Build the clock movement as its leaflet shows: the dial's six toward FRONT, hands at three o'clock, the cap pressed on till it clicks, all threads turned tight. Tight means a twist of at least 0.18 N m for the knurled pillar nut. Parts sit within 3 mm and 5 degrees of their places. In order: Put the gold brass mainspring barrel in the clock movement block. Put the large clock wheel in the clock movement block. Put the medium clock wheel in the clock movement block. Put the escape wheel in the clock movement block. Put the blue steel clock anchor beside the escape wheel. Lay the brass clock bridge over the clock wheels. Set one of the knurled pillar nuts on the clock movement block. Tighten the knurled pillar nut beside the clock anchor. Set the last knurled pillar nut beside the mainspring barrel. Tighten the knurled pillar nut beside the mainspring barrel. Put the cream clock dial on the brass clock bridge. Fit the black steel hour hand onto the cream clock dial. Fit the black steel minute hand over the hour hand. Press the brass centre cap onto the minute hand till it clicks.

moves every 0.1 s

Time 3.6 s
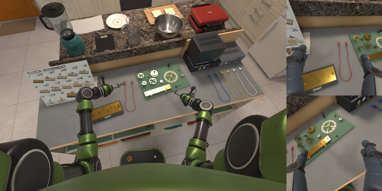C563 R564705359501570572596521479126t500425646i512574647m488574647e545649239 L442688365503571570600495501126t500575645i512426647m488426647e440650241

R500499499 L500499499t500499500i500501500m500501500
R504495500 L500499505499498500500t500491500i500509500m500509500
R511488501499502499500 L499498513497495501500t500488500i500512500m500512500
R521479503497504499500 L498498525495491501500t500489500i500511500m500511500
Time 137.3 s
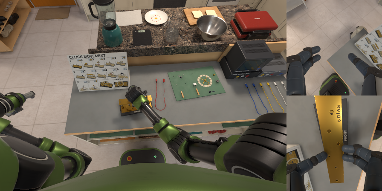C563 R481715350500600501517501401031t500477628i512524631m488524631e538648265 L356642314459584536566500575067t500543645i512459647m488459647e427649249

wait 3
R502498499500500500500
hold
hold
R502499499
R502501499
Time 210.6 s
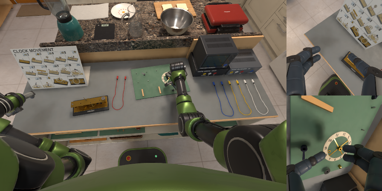C563 R547712387488586549451452573036t500473629i512526630m488526630e549642288 L356642314459584536566500575067t500543645i512459647m488459647e427649249

R518501520503469490500
R518501519503469489500
R518501517503469489500
R517500515503469488500
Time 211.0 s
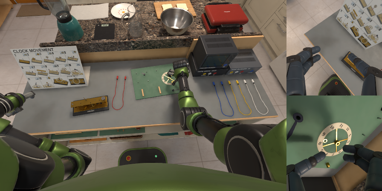C563 R554712395479587544419459542036t500473629i512526630m488526630e550639293 L356642313459584536566500575067t500543645i512459647m488459647e427649249

R517499513502469488500
R517498511502469487500
R516498509501470487500
R516499506499470486500
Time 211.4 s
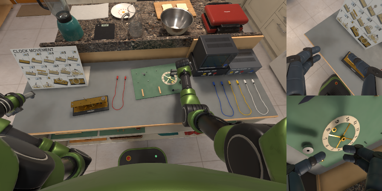C563 R559712399477589538405470511036t500473629i512526630m488526630e552638296 L356642313459584536566500575067t500543645i512459647m488459647e427649248

R515498504497471486500
R515498502495471485500
R515500499493472485500
R516501498492472485500
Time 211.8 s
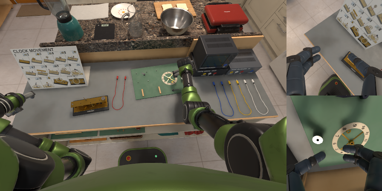C563 R565712401482595524405489472036t500473629i512526630m488526630e553636298 L356642313459584536566500575067t500543645i512459647m488459647e427649249

R517502496491473485500
R518502496490474486500
R517505495490477488500
R515507496492480490500
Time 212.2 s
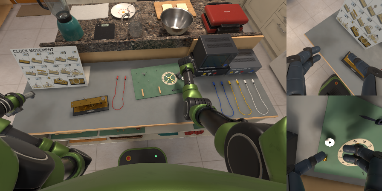C563 R571714399493599508417499444036t500473629i512526630m488526630e554634302 L356642313459584536566500575067t500543645i512459647m488459647e427649249

R511508497494484493500
R507508498495488495500
R503505499
hold
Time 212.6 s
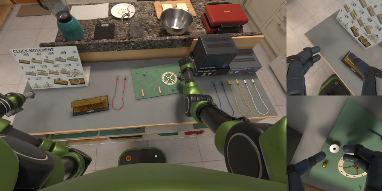C563 R574717399500600500428500431036t500473629i512526630m488526630e555632305 L356642313459584536566500575067t500543645i512459647m488459647e427649248

hold
R500500498500500500500
hold
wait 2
R501503499
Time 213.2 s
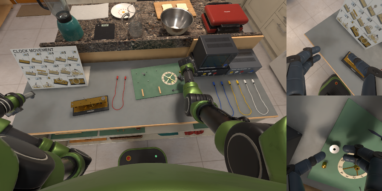C563 R574717398500600500428500431036t500473629i512526630m488526630e555632305 L356642313459584536566500575067t500543645i512459647m488459647e427649248

R501507499
R501512500
R500513500
R500512500
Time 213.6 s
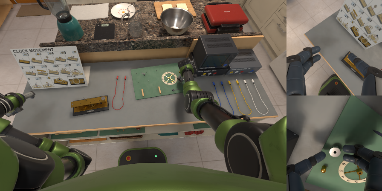C563 R575721399500600500428500431036t500473629i512526630m488526630e555630307 L356642313459584536566500575067t500543645i512459647m488459647e427649248

R500509498
hold
hold
R500500499
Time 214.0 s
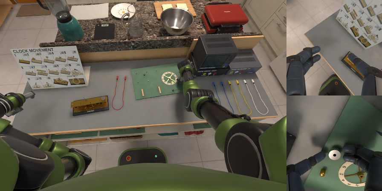C563 R575723398500600500428500431036t500473629i512526630m488526630e555629309 L356642313459584536566500575067t500543645i512459647m488459647e427649248

hold
hold
hold
Rt500504500i500496500m500496500
Ri500495500m500495500
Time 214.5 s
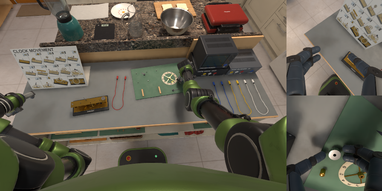C563 R574723399500600500428500431033t500474629i512525630m488525630e555628309 L356642313459584536566500575067t500543645i512459647m488459647e427649248

Rt500504500
Rt500504500i500495500m500495500
Rt500504500i500495500m500495500
Rt500504500i500495500m500495500
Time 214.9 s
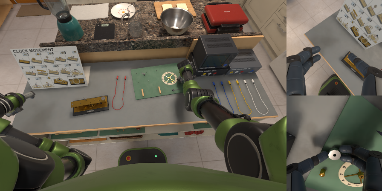C563 R574723399500600500428500431024t500479629i512520630m488520630e555628309 L356642313459584536566500575067t500543645i512459647m488459647e427649248

Rt500504500i500495500m500495500
Rt500504500i500495500m500495500
Rt500499500i500495500m500495500
Rt500501500i500499500m500499500
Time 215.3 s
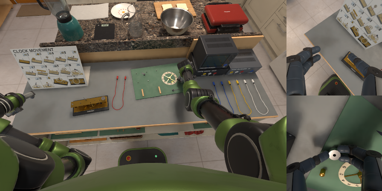C563 R574723399500600500428500431017t500481629i512515631m488515631e555628309 L356642313459584536566500575067t500543645i512459647m488459647e427649248

Rt500504498i500499498m500498498
Rt500508496i500498498m500497498
Ri500497498
R501498499i500495498m500495498
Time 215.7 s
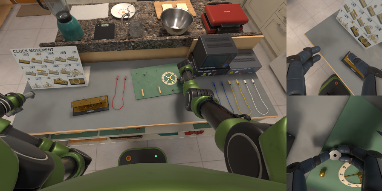C563 R574724398500600500428500431015t500483628i512515630m488515630e555628309 L356642313459584536566500575067t500543645i512459647m488459647e427649248

R501497499
Rt500505498
R500496499
R500495499
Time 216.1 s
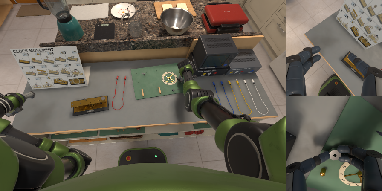C563 R575723399500600500428500431015t500483628i512515630m488515630e555629309 L356642313459584536566500575067t500543645i512459647m488459647e427649248

R500494499
R500493499
R500492499
R500491499
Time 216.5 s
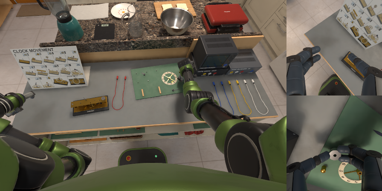C563 R574721399500600500428500431015t500483628i512515630m488515630e555630307 L356642313459584536566500575067t500543645i512459647m488459647e427649248

R500490498
R501489498
R501489499
R501492499
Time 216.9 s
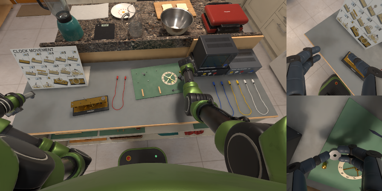C563 R575717399500600500428500431015t500483628i512515630m488515630e555632305 L356642313459584536566500575067t500543645i512459647m488459647e427649248

R500495499
R500497499
hold
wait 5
R501499498
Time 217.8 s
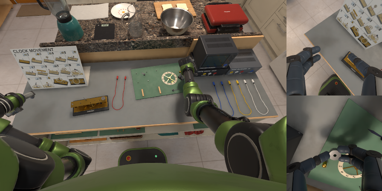C563 R574716399500600500428500431015t500483628i512515630m488515630e555632305 L356642313459584536566500575067t500543645i512459647m488459647e427649248

Rt500505498m500494497
hold
hold
R497495498503497500500
